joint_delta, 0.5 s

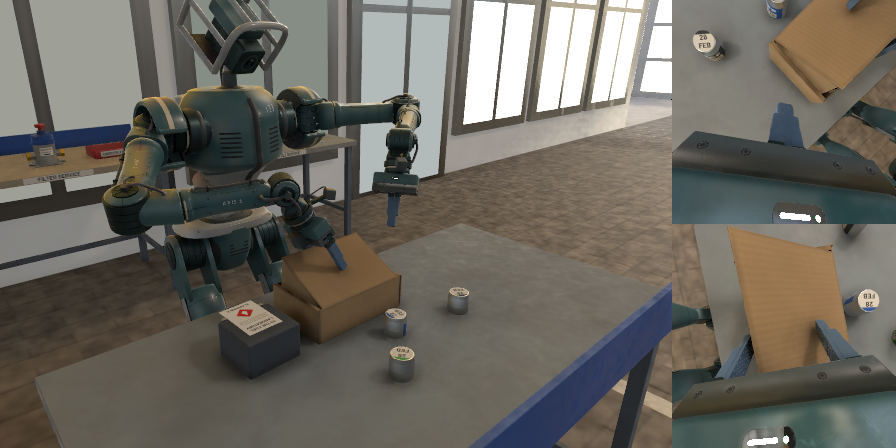R joints 70 34 -79 105 77 -65 -25, 455 -16 120, 13 47 -87, 99 2 15, 85. L joints 96 62 -101 116 91 -58 -2, 457 191 165, 24 -35 -90, -83 -56 0, 0. Torso joints 399. Base. Camera 1256 -673 596, -71 61 -35, 65 76 0

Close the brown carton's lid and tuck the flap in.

R502492498483506493491493 L500499500499500500499501 B500500500
